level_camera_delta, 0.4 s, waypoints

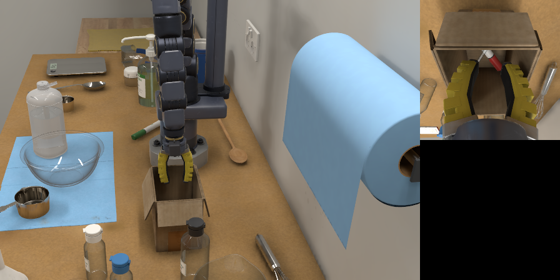R -53 619 979, 5 100 -6, 100 -4 8, 29. Camera 748, 2 48 88, 100 -3 0

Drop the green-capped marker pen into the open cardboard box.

R499491501506502498498
